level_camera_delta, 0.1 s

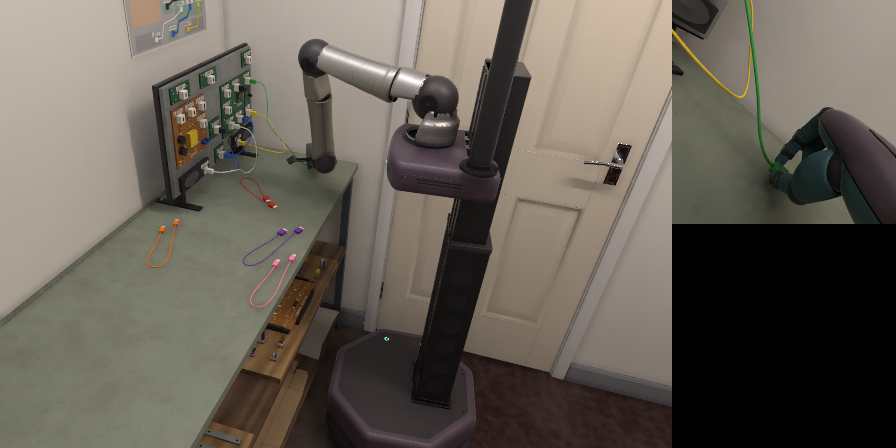R -46 793 1665, -12 83 55, -13 -56 82, 0, tips 15 37 124, 16 57 126, 7 45 63, -10 43 56, -22 41 51. Base. Camera 1667, 4 53 85, 100 -7 0

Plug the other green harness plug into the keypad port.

R502501499505487506500t501511496i502488496m500499500r500499500l501500500 B500500500
